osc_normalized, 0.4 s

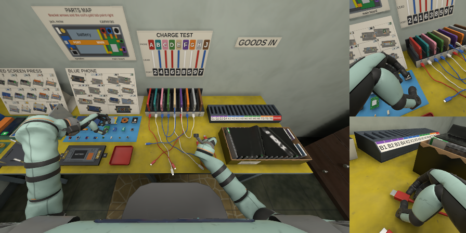R 424 -192 798, 55 17 -82, 30 -95 0, 5, tips 15 26 90, 15 50 91, 5 37 62. L 377 285 1012, 3 -57 -82, -100 -4 0, 14, tips 14 -21 91, 14 -58 91, 6 -37 62. Base. Head 0 49. Camera 97 1 1442, 62 0 -79, 0 -100 0

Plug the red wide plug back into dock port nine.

[-0.003, 0.002, 0.049, 0.000, 0.000, 0.000, 1.00, 0.010, 0.054, -0.032, 0.018, -0.055, -0.038, 0.000, 0.000, -0.016, 0.002, -0.001, -0.001, 0.000, 0.000, 0.000, 0.64, 0.000, 0.000, 0.000, 0.000, 0.000, 0.000, 0.000, 0.000, 0.000, 0.000, 0.000, 0.000, 0.000, 0.000]
